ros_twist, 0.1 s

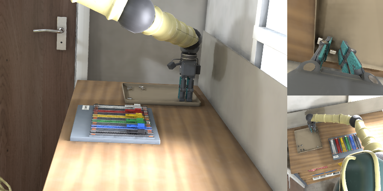R 877 -302 28, 0 1 -100, 57 82 1, 30. Base. Camera -390 -1676 509, 59 77 -26, 80 -59 6

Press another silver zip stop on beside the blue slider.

twist: {linear: {x: 0.004, y: 0.000, z: -0.004}, angular: {x: 0.00, y: 0.00, z: 0.00}}
gripper: {position: 0.030}
cmd_vel: {linear: {x: 0.000, y: 0.000}, angular: {z: 0.00}}
